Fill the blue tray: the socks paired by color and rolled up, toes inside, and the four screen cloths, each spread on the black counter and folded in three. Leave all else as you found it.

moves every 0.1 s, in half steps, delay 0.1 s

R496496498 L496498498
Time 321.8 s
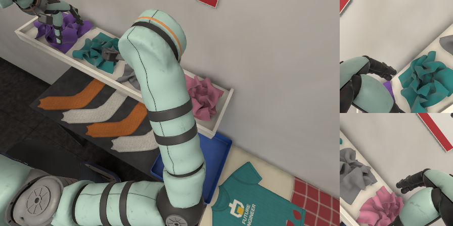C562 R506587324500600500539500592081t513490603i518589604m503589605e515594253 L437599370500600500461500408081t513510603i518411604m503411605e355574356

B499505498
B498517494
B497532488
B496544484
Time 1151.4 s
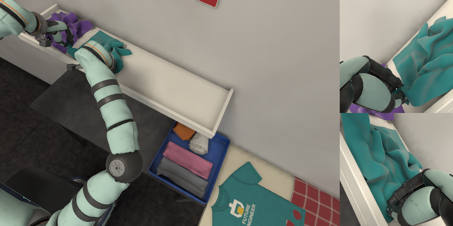C562 R460637364500600500511500599000t514538601i517548604m503547603e484614275 L424625382502600505457505410000t513464603i518452605m504454604e347617349

R499472496503506500500
R502468490504508499500m501497499
R504462486504508499500m501496499
R506458485504508499500t501508496
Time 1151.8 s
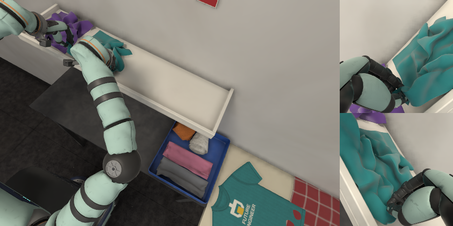C562 R461632364500600502515498599000t514540601i517546603m503547603e484612274 L424625382502600505457505410000t513464603i518452605m504454604e347617348

R506460485504508499500i500492497
R504476489t501509496
R500490494502502499500
R499496498
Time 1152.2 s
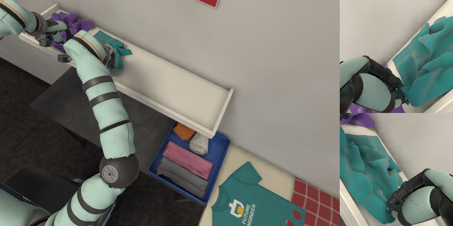C562 R462625361501600505520495598000t514539601i517546604m504546604e483609272 L424625381502600505457505410000t513464603i518452605m504454604e347617349

hold
hold
hold
R504472483503504500500 L493472488503506497500
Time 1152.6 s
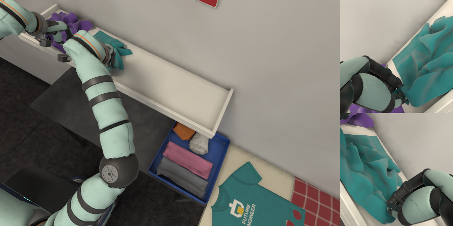C562 R462625361502600505520495598000t514539601i517546604m504546604e483609272 L424625382502600505457505410000t513464603i518452605m504454604e347617349

R510448471506508500500 L486448483505512496500
R510440465506508498500 L482440479506514498500
R507440465506508498500 L484440477507514496500
R502446465506508498500 L482450473506510495500
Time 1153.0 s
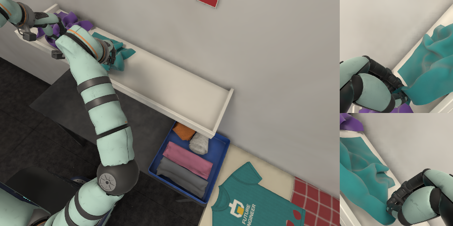C562 R464615356503600509525491596000t514539601i517546604m504546604e483605268 L421615378505600508449509414000t513464603i518452605m504454604e345614347

R495456463506506498500 L479456468505508496500
R491458458506502498500 L476458465504506499500
R490456457506502498500 L478458464506506498500
R491458455506504498500e496480470 L479456463505506496500
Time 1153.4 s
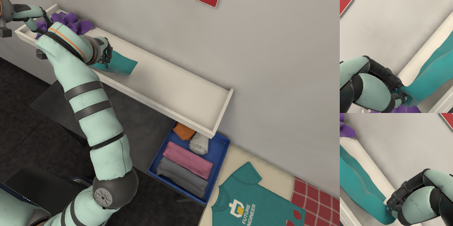C562 R463605348504599514528486595000t514540601i517546604m504546604e483601261 L417605372508599512445514418000t513464603i518452605m504454604e341610345

R490460457504504499500 L478458461505506496500
R485464458504502499500 L475466461
R480472457503502497500 L477474460502500499500
R481476456502504499500 L477476460502500499500
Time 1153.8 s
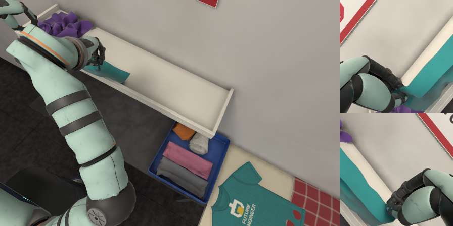C562 R460597338506598518531481593000t514539601i517546604m504546604e482596253 L412597363511598515443518420000t513464603i518452605m504454604e336605342

R481476456503504500500 L478476458502500499500
R481476456 L477476457502500499500
R481480456502502499500 L477480457502500499500
R480496454 L475496458502500499500
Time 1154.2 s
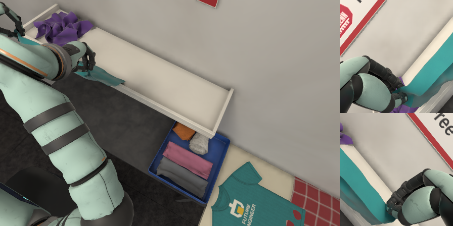C562 R457592328507598520533479592000t514540601i517546604m504546604e482594246 L407593354512598517443520420000t513464603i518452605m504454604e331601338

R480516457 L477516460
R485538473 L484538474e478516514
R495554491 L494554492
R500562500 L500560500
